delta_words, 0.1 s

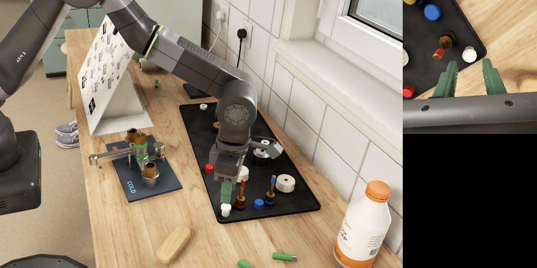R 83 594 646, 0 100 0, -28 0 -96, 34. Base. Camera 670, 2 56 83, 100 -4 0

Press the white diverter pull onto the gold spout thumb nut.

R left 1 down 17 tipaway 0 B500500500
